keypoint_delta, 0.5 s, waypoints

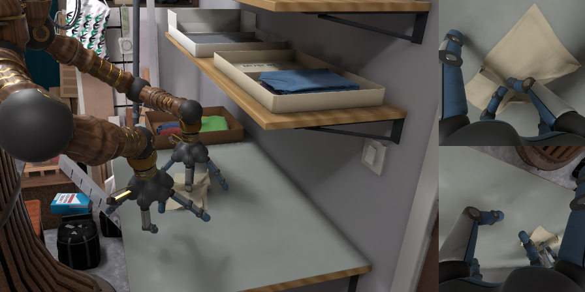R -161 683 1001, 10 96 25, 15 -27 95, 54, tips 0 -37 179, 146 0 157, 0 37 179, -146 0 157. L -84 735 1288, 0 100 0, 4 0 100, 0, tips 0 -4 174, 126 0 172, 0 -23 174, -126 0 173. Camera 1552, 1 41 91, 100 -3 0

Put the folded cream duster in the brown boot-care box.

R500500500499501496501499504t500500500i500500500m500500500r500500500 L493470496511500498511500507t500480484i491500504m500531479r506500503
